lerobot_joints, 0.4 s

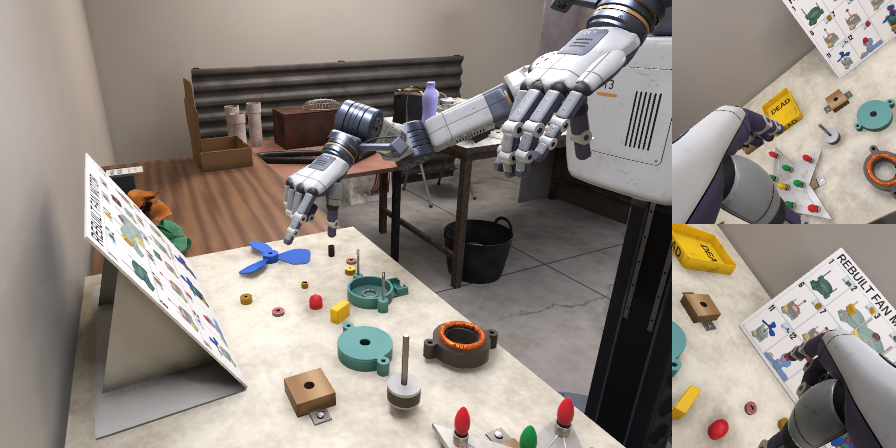R joints 57 32 -48 91 46 -62 14, 688 -122 139, 24 7 -97, 84 48 25, 72, tips 15 -12 123, 15 105 124, 6 44 74, -10 41 66, -21 39 60. L joints 98 50 -67 117 74 -98 62, 512 186 322, 0 0 -100, -100 0 0, 96, tips 15 12 123, 21 -106 124, 4 -106 125, -13 -107 122, -28 -104 102. Torso joints 666. Base. Camera 942 578 462, -37 -85 -38, -92 40 -2
{"right_j1.pos": 57.1, "right_j2.pos": 31.9, "right_j3.pos": -47.7, "right_j4.pos": 90.9, "right_j5.pos": 45.9, "right_j6.pos": -61.7, "right_j7.pos": 13.6, "right_grip.pos": 75, "right_thumb_x.pos": 15.1, "right_thumb_y.pos": -12.3, "right_thumb_z.pos": 123.0, "right_index_x.pos": 15.1, "right_index_y.pos": 105.2, "right_index_z.pos": 123.8, "right_middle_x.pos": 6.3, "right_middle_y.pos": 43.6, "right_middle_z.pos": 74.5, "right_ring_x.pos": -10.0, "right_ring_y.pos": 40.5, "right_ring_z.pos": 65.8, "right_little_x.pos": -21.5, "right_little_y.pos": 39.2, "right_little_z.pos": 59.8, "left_j1.pos": 98.3, "left_j2.pos": 49.9, "left_j3.pos": -67.4, "left_j4.pos": 117.1, "left_j5.pos": 73.8, "left_j6.pos": -98.1, "left_j7.pos": 62.5, "left_grip.pos": 100, "left_thumb_x.pos": 15.1, "left_thumb_y.pos": 12.0, "left_thumb_z.pos": 123.1, "left_index_x.pos": 21.1, "left_index_y.pos": -105.7, "left_index_z.pos": 124.2, "left_middle_x.pos": 4.0, "left_middle_y.pos": -106.2, "left_middle_z.pos": 125.3, "left_ring_x.pos": -12.5, "left_ring_y.pos": -106.9, "left_ring_z.pos": 121.5, "left_little_x.pos": -28.1, "left_little_y.pos": -104.4, "left_little_z.pos": 102.2, "t1.pos": 666.0, "forward.pos": 0.0, "left.pos": 0.0, "turn_left.pos": 0.0}

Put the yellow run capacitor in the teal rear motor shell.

{"right_j1.pos": 66.4, "right_j2.pos": 24.9, "right_j3.pos": -54.7, "right_j4.pos": 84.7, "right_j5.pos": 51.1, "right_j6.pos": -72.9, "right_j7.pos": 19.6, "right_grip.pos": 75, "right_thumb_x.pos": 14.9, "right_thumb_y.pos": -12.0, "right_thumb_z.pos": 123.1, "right_index_x.pos": 15.9, "right_index_y.pos": 105.7, "right_index_z.pos": 124.2, "right_middle_x.pos": 6.3, "right_middle_y.pos": 43.4, "right_middle_z.pos": 74.8, "right_ring_x.pos": -10.3, "right_ring_y.pos": 39.8, "right_ring_z.pos": 66.0, "right_little_x.pos": -21.2, "right_little_y.pos": 39.3, "right_little_z.pos": 59.8, "left_j1.pos": 98.3, "left_j2.pos": 49.8, "left_j3.pos": -67.4, "left_j4.pos": 117.1, "left_j5.pos": 73.8, "left_j6.pos": -98.1, "left_j7.pos": 62.5, "left_grip.pos": 100, "left_thumb_x.pos": 15.1, "left_thumb_y.pos": 12.0, "left_thumb_z.pos": 123.1, "left_index_x.pos": 21.1, "left_index_y.pos": -105.6, "left_index_z.pos": 124.2, "left_middle_x.pos": 4.0, "left_middle_y.pos": -106.2, "left_middle_z.pos": 125.3, "left_ring_x.pos": -12.5, "left_ring_y.pos": -106.9, "left_ring_z.pos": 121.5, "left_little_x.pos": -28.1, "left_little_y.pos": -104.4, "left_little_z.pos": 102.2, "t1.pos": 665.6, "forward.pos": 0.1, "left.pos": 0.0, "turn_left.pos": 0.0}
